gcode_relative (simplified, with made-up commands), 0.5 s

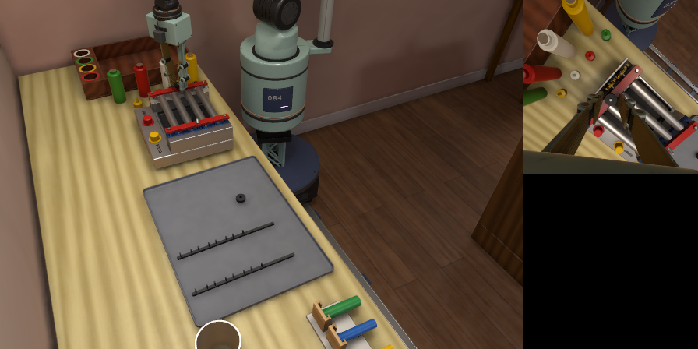R 307 -388 151, 0 0 -100, 63 78 0, 39. Base. Camera 1701 -249 980, -73 8 -68, 11 99 0

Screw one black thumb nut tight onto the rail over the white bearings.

G91 G1 X-0.1 Y-0.3 Z-0.1 A0.0 B0.0 C32.7 S38.9
